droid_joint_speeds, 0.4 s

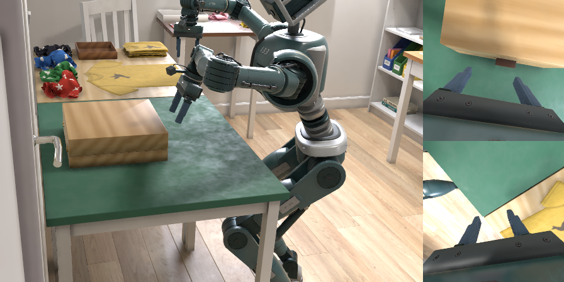R joints 118 57 -99 111 -70 98 -35, 405 -246 954, 1 1 -100, 100 -1 1, 58. L joints 111 49 -104 132 -100 87 100, 398 185 869, 36 13 -92, 30 -95 -2, 92. Torso joints 247. Base. Camera 235 1849 1525, 2 -91 -41, -100 -5 6

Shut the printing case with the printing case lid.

[0.00, 0.00, 0.00, 0.00, 0.00, -0.01, 0.00, 0.47, 0.26, 0.64, 0.10, 0.18, 0.46, 0.16, -0.71, 0.08, 0.003, 0.000, 0.000, 0.000]
